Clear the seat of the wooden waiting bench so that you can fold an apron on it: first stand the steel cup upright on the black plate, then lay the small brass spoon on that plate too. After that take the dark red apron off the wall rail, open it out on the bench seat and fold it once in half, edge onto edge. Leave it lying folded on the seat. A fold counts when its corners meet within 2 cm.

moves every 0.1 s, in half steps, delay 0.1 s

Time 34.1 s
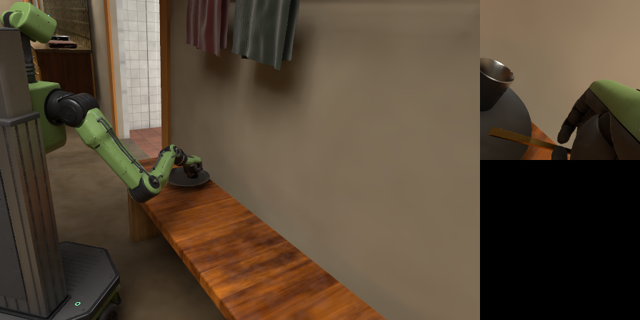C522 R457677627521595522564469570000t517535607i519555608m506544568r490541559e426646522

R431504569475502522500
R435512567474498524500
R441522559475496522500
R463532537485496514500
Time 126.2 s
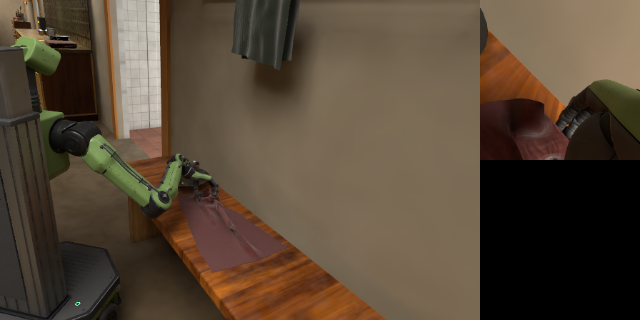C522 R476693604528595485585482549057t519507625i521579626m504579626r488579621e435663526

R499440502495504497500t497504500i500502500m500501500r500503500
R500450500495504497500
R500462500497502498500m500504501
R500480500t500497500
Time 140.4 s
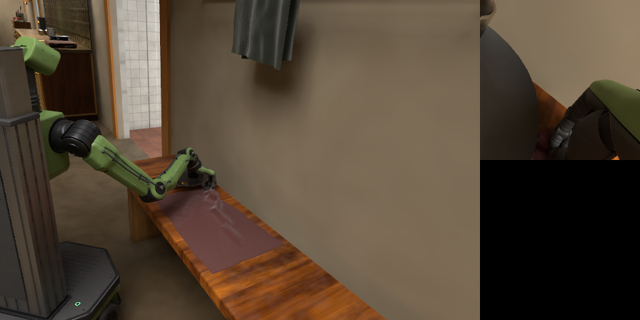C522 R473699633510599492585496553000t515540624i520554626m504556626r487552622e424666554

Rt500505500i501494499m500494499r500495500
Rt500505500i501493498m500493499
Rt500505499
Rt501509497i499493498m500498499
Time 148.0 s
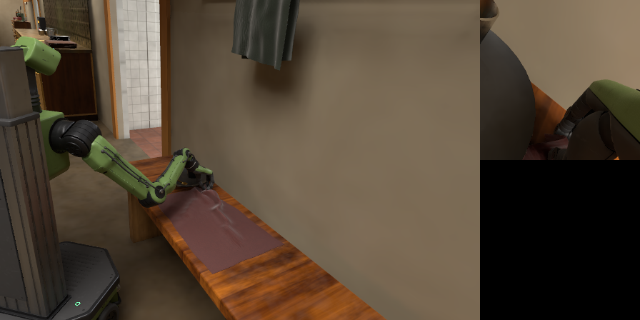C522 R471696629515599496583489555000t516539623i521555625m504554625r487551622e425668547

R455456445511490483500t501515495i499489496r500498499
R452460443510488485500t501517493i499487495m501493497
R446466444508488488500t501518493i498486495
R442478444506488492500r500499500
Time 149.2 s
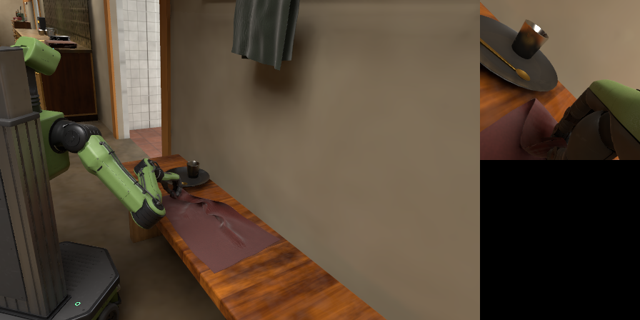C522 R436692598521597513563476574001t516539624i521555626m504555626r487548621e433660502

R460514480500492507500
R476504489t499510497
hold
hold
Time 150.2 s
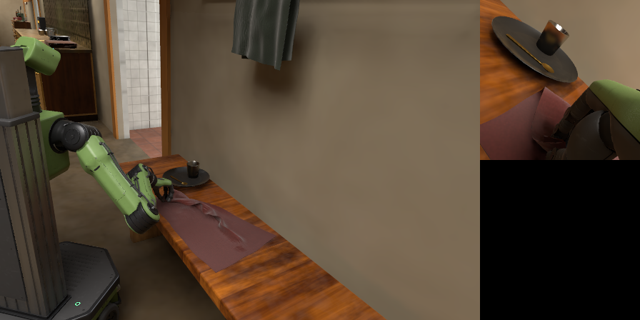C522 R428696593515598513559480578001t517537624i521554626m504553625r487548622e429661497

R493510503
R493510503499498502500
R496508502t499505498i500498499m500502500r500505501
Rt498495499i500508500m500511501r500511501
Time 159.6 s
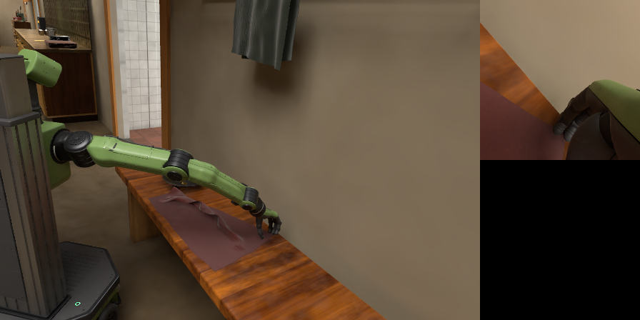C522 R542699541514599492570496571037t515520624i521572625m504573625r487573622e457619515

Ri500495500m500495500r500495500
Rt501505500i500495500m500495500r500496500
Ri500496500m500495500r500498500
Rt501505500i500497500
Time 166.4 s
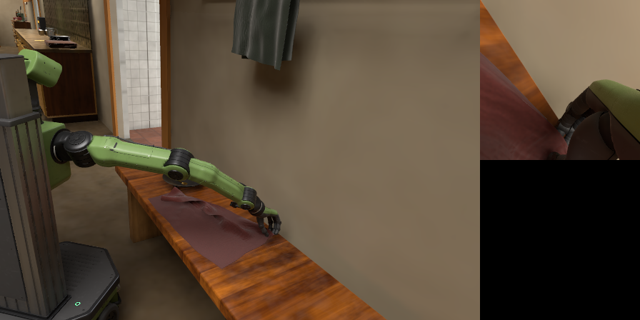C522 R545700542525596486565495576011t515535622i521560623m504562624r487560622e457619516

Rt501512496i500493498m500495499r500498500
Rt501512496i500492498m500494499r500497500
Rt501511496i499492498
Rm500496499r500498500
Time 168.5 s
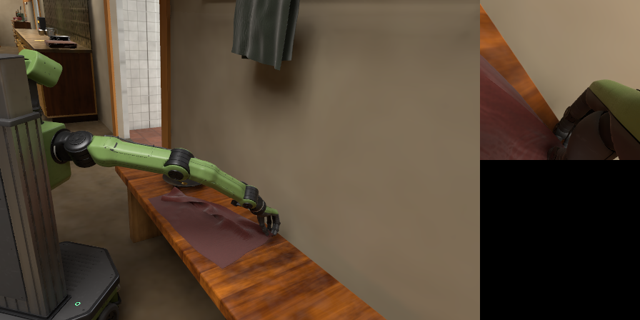C522 R544697541518598488563498578000t517540623i521554625m504553625r487551622e457619516

R481448470506492526500t499506498i499495498m500498499
R476444464506492526500i499494498m500497499r500498500
R473442462506492523500t500509497i499493497m501496498
R474446463505494521500t500511496i499491497m501495498
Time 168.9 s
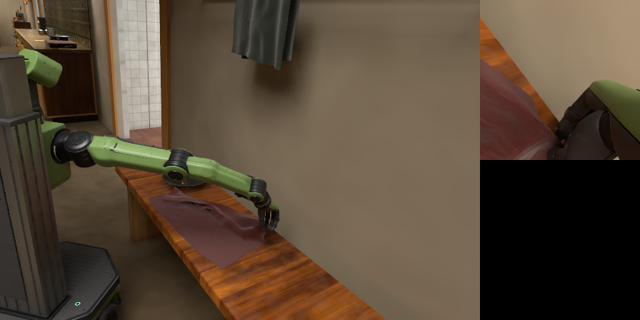C522 R540687535502600492558505581000t517539623i521554625m504554625r487549621e457619515

R477456470504496515500t500514495i500490496
R482468476502496511500t500516494i500489496m500494498
R489484488
Rt499510497i499492497m500496498
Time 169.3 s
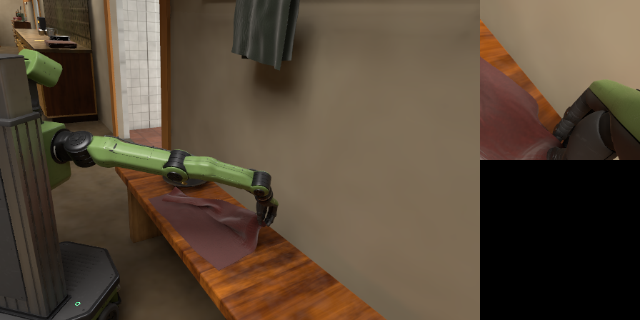C522 R535678528491600495555509583000t517539623i521554625m504553625r487549622e457620514

Rt499507498i499494498m500497498r500499500
hold
hold
hold
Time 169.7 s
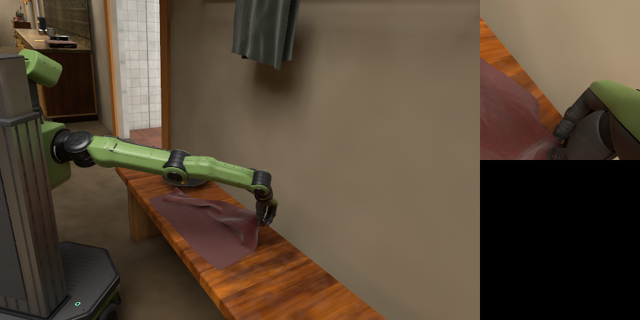C522 R534677528490599495554509584000t517539624i521554626m504553625r487548622e457620514

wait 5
R500494500
R500480500e500482500
R500462500e500464500
R498452499e500456500
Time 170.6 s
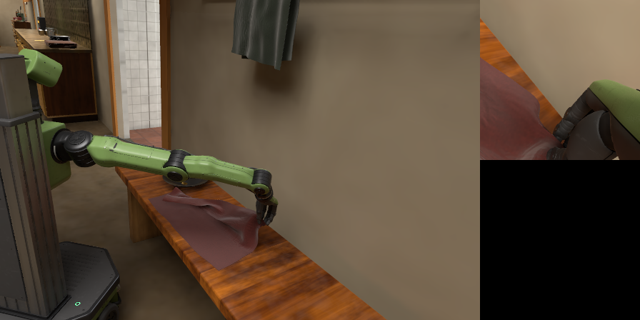C522 R534675528490599495554509584000t517539624i521554626m503553625r487548622e457618514

R498454499e500458500
R500462500e501460498
R500476500e499470497
hold
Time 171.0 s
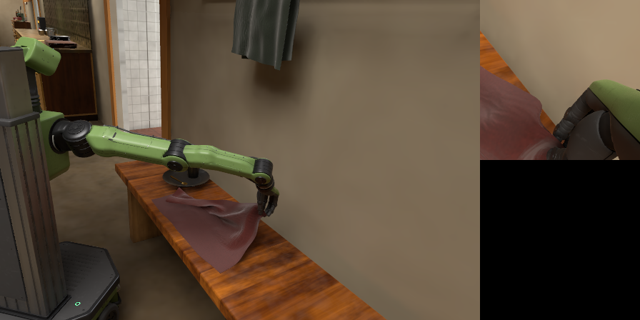C522 R534666528490599495554509584000t517539624i521554626m503553625r487548622e457609515

hold
hold
R499498502
hold
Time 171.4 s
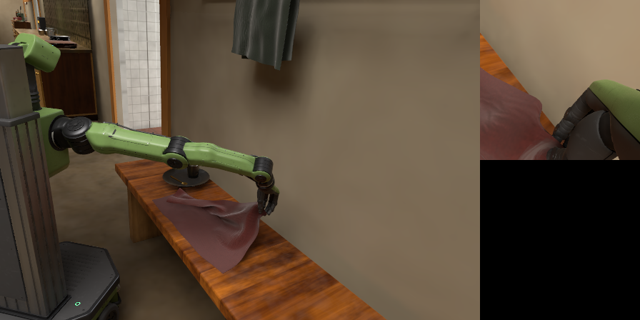C522 R534665528490599495554509583000t517539624i521554626m503553625r487548622e457607514

hold
hold
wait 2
R488494485503506507500
R477490470506510516500
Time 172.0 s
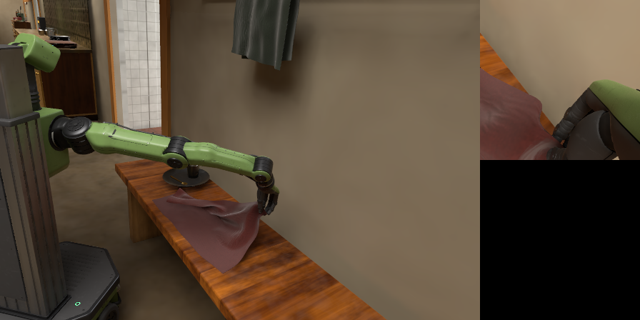C522 R533664527488599496555510583000t517539624i521554626m503553625r487548622e457608514

R467490456507512522500
R459494450508512524500
R455498448505510525500
R454502450503508524500
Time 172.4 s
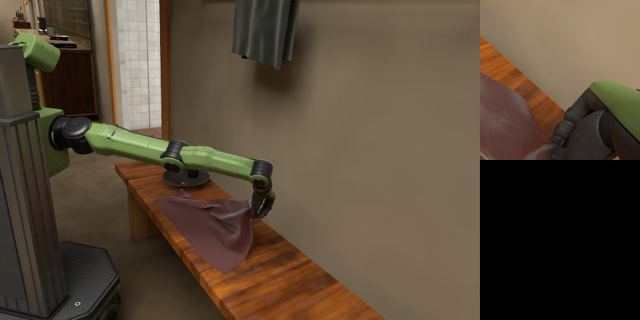C522 R526663518474596502560515579000t517539624i521554626m503553625r487548622e456610510

R452510450503506524500
R453518451505504521500
R455524453508504517500
R458526455507502514500
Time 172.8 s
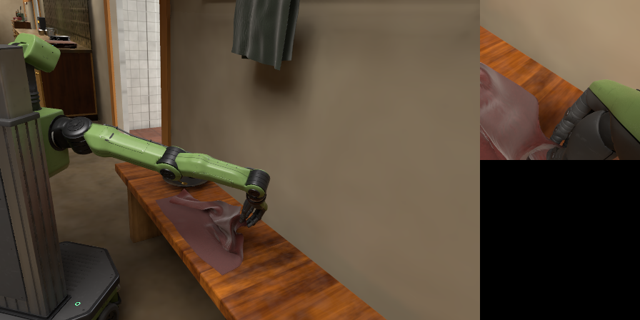C522 R515666507459591507560522577000t517539624i521554626m503553625r487548622e455613505

R466524465508502510500
R475520476506502506500
R486512488503500502500
hold
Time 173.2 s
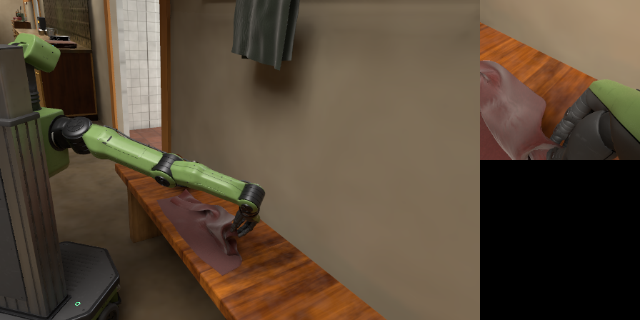C522 R508671500453587512560522577000t517539624i521554626m503553625r487548622e452618499

hold
hold
R500498500
hold
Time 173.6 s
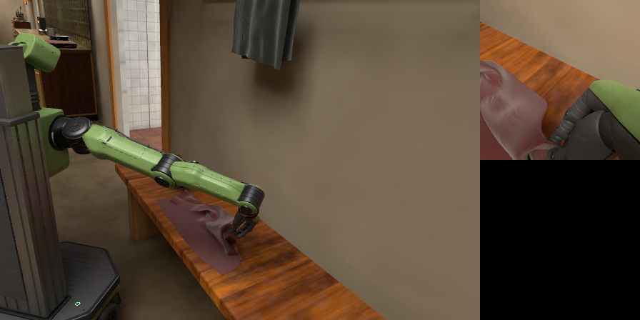C522 R508671501453587512560522577000t517539624i521554626m503553625r487548622e452618499

R500498500
R500498500
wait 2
R495510487501500498500
R487520472
R483528464504502498500
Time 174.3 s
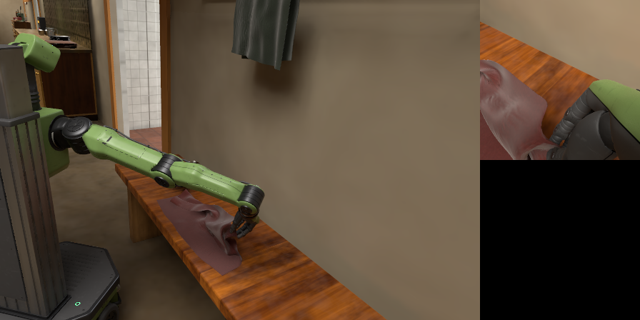C522 R508671500453588512560521577000t517539624i521554626m503553625r487548622e452618498

R481532463505502496500
R481534463503500495500
R482536466503500495500
R481536468503502495500
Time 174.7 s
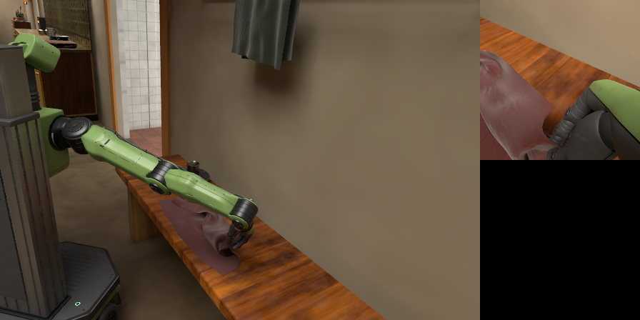C522 R504678492456588515561517577000t517539624i521554626m503553625r487548622e449622493

R482538466502502494500
R484538467502502494500
R483538472502504494500
R485534475502504494500
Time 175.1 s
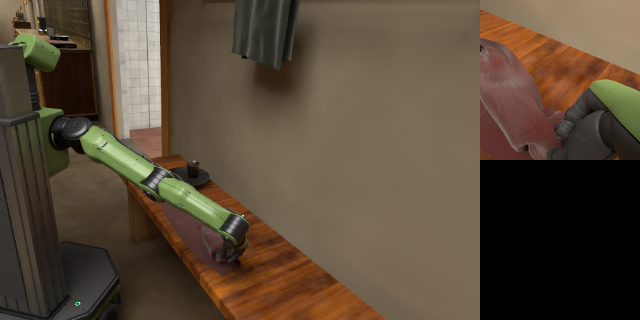C522 R501687485460590517563513577000t517539624i521554626m503553625r487548622e446627489

R487528479501502496500
R493516488499500497500
hold
hold
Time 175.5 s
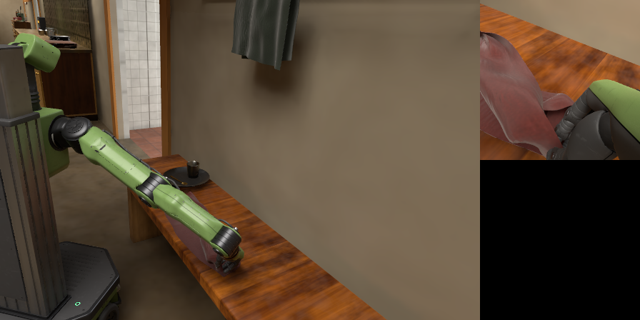C522 R498693480463591519565510576000t517539624i521554626m503553625r487548622e443630486

R500498500500500500500
hold
hold
hold
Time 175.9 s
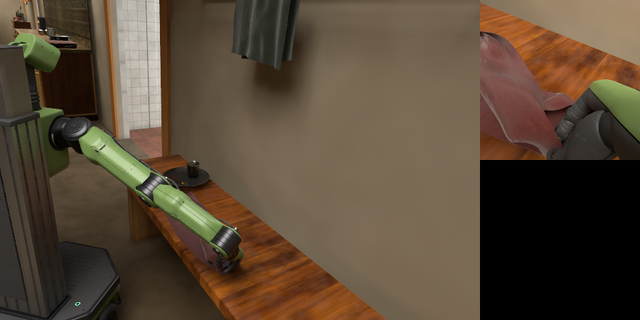C522 R498693480464591519565510576000t517539624i521554626m503553625r487548622e443630486

hold
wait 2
R509484508497498501500
R519466515495496504500
R528454524492496504500
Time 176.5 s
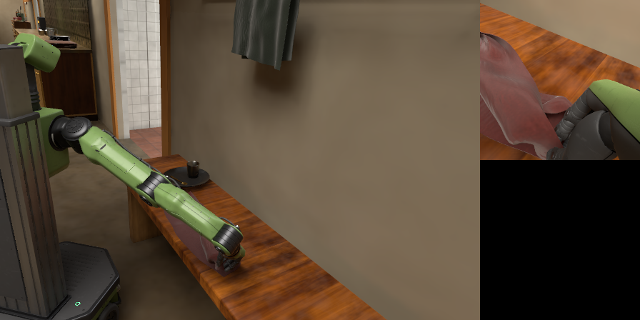C522 R500691482463591517564512576000t517539624i521554626m503553625r487548622e444629487

R531450529491496503500
R534450532490496500500
R537452535489496498500
R539456539489496495500
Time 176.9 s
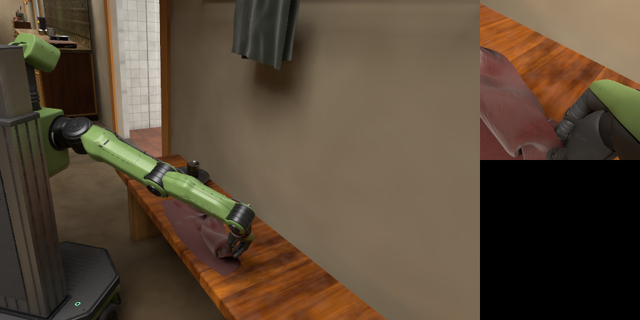C522 R508679488462592508561519577000t517539624i521554626m503553625r487548622e449621493

R541462540491496492500
R544470539493498488500
R545478540497500483500
R548486543501502481500
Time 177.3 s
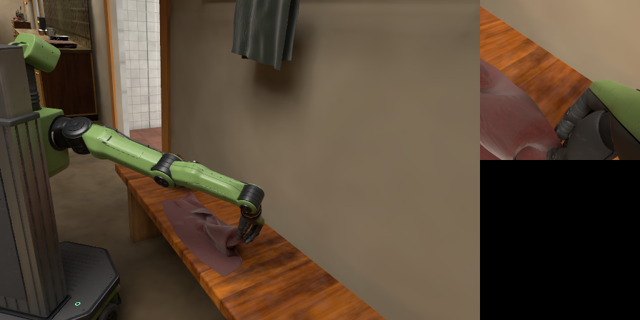C522 R517672497469595503561518577000t517539624i521554626m503553625r487548622e453617499

R548490543505502479500
R550498541506504477500
R549506538507504476500
R546518536510506475500
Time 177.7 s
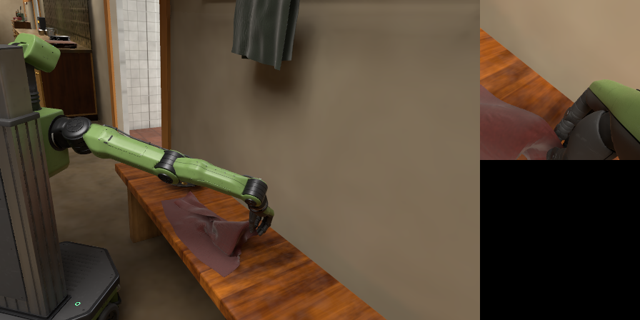C522 R529672507486599507565504576000t517539624i521554626m503553625r487548622e454616503

R542528534510508478500
R533530527508510481500t499509497i500493497m501496499
R525526520506508485500t500511496i500492497
R512514511t499509497i500493497
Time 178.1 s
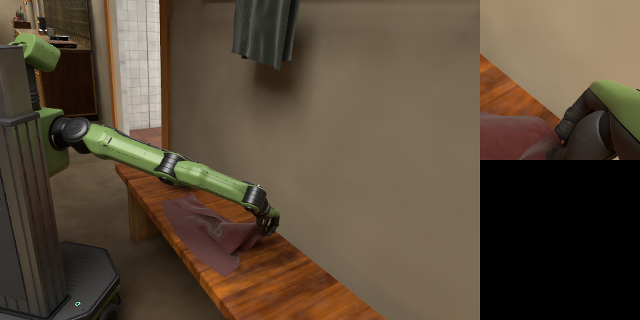C522 R536677512499599513569491572000t517539624i521554625m504553626r487548622e454618503

R503504502t499508498i499494498m500496498
hold
R500500500
Rt499508497r500499500
Ri500492497
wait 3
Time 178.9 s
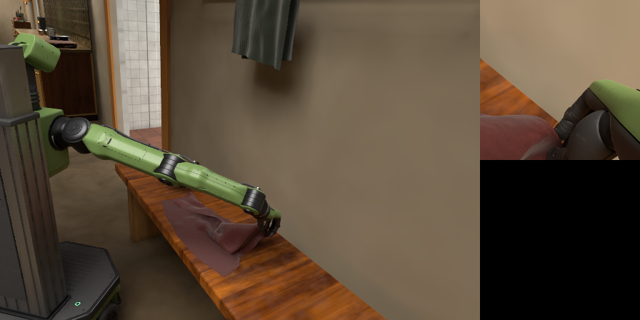C522 R537679513502599514570489571000t517539624i521554626m504553626r487547622e453618503

R510508507503502492500
R522518515504502483500
R527524521503502478500
R529524525502504475500
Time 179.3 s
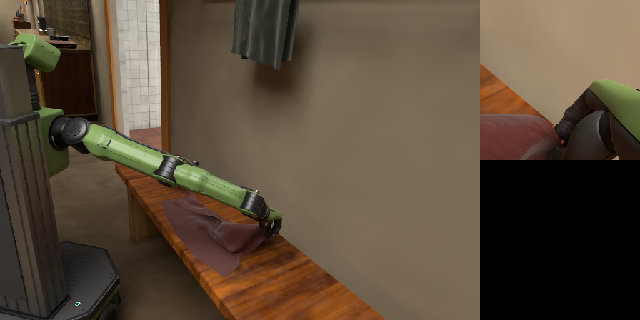C522 R541682516512598515569481570000t517539624i521554626m504553626r487547622e453621503

R529526525504506476500
R528528524503510478500
R528528526501512477500
R528528526500514478500
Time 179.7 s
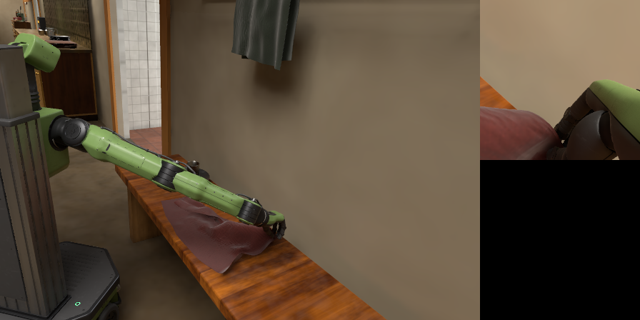C522 R547687521528595516569469566000t517539624i521554626m504553626r487547622e452624504

R528528526499518480500
R525528524498520482500
R520524521498516484500
R513518516498514489500
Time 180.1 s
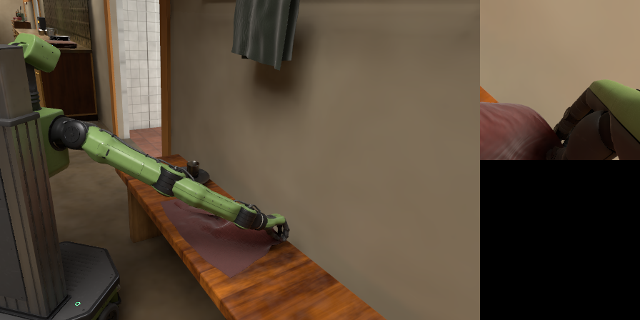C522 R554693526543590511571459557000t517539624i521554626m504553626r487547622e451630506

R506510509
R501502503498502499500
hold
R500498500
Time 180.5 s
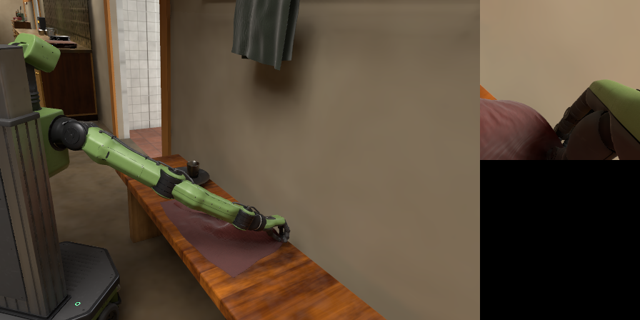C522 R555695528546588508573458554000t517539624i521554626m504553626r487547622e450633508

hold
R500500500501502498500
R503510502499504494500
R502520504497506493500i499493498
R501516503499506497500t499503499i499499499m500501499r500506500
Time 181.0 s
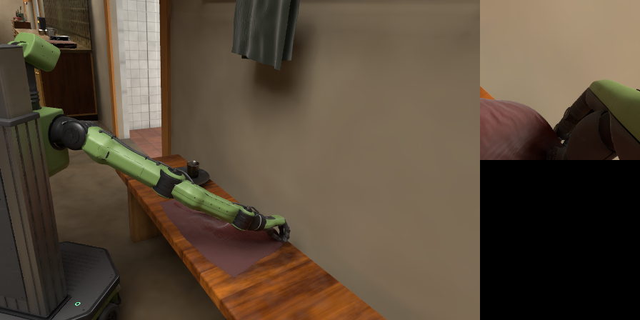C522 R555696528548587506573456553000t517539624i521554626m504553626r487547622e450636511

R502502501t498493500i500508500m500509500r499513500
Rt498486501i500516501m500515500r500520500
Rt499486501i500514500m500513500r500514500
Rr501510500
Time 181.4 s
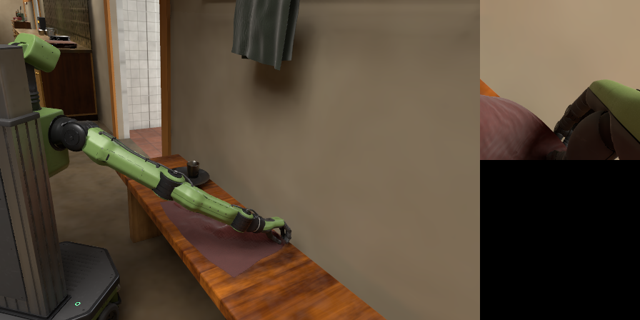C522 R556697528549587505573455551014t515533624i521561626m504562625r487559622e450636511

Rt500495500r501505500
Rt500496500
Rt500496500
Rt500495500
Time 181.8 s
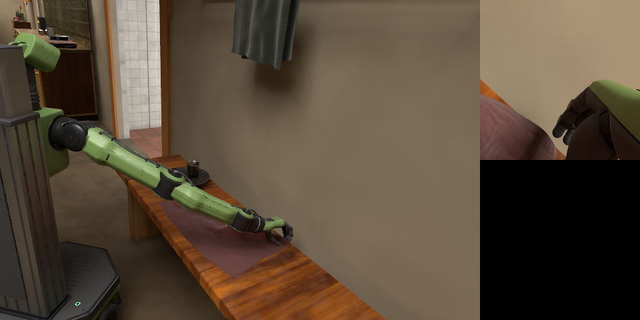C522 R556697528549587505573455551028t515526624i521569625m504569625r488570622e450636511

hold
Rt501495501
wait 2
R500500500
R500488500t501496501e500486500
R498472499e500470500
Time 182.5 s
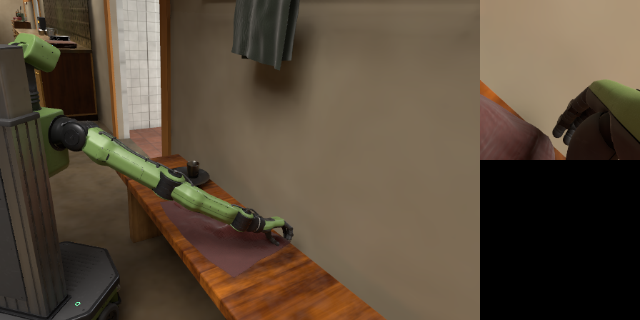C522 R556697528549587505574456551030t515524624i521569625m504569625r488570622e450636511

R497454501t500499501e501456498
R499446502t500502500e502448494
R500444500t500503500e502448494
R497450501e502452497
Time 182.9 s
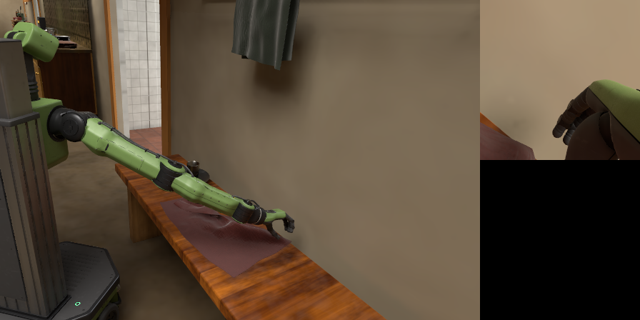C522 R556687528549587505574456551032t516522625i521569625m504569625r488570622e450627510

R497454501e501454498
R497456501e500456500
R497456501e500458500
R497462501e498462503
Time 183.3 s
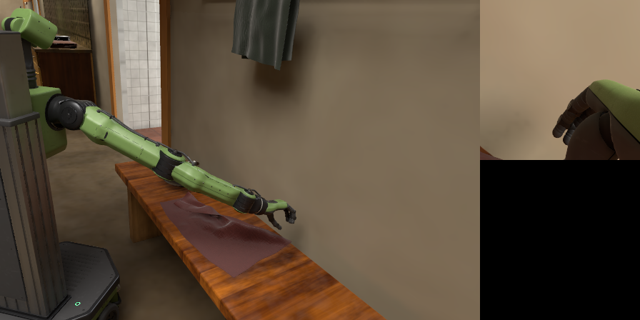C522 R556677528549587505574456551030t516524625i521569625m504569625r488570622e450617510

R497474501e498474506
hold
hold
hold
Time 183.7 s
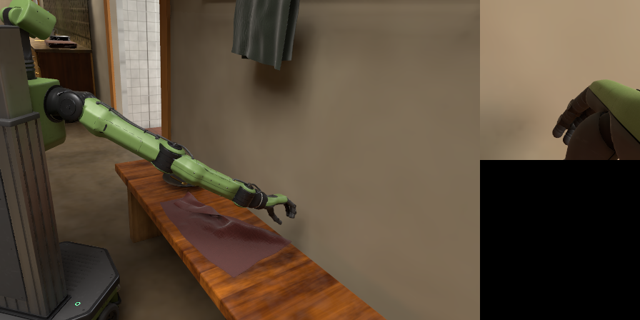C522 R555673528549587505573455551030t516524625i521569625m504569625r488570622e450611511

hold
R494506513493496500500t499499499i500501500m500501500r500501500
R485516529484492502500t499492499i500508500m500508500r500508500
R470526547478488504500
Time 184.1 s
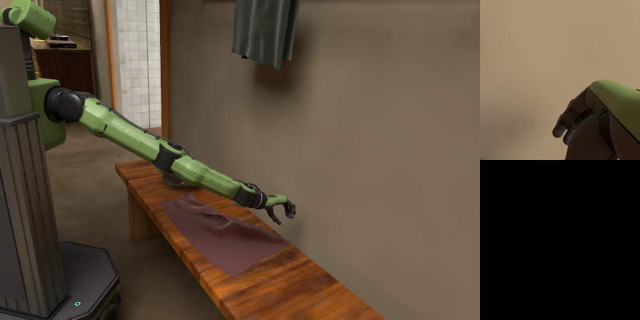C522 R555674530549587503572458554032t515523624i521570625m504570625r488571622e449611510

R451532561471486504500t500494500
R434536569467486502500
R417538572466486501500
R403534572467486499500
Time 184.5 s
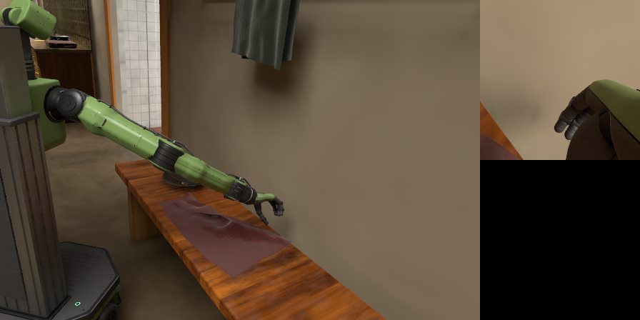C522 R541682545548587486566475571046t515516624i521577625m504577625r488578622e450605503

R395530566471486497500
R397522556475488498500
R408518544481490499500
R431514531487492501500
